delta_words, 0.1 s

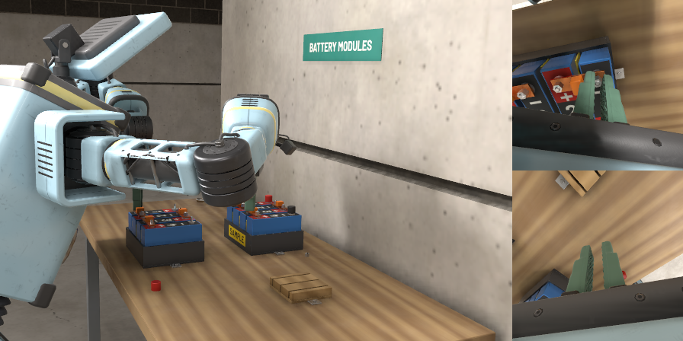R -5 297 1262, 0 100 0, -10 0 -100, 13. L -311 375 1546, 0 100 0, 0 0 100, 9. Base. Camera 495, 0 17 98, 100 -3 0

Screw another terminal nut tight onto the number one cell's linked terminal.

R right 0 L right 1 near 1 cw 30 close 9
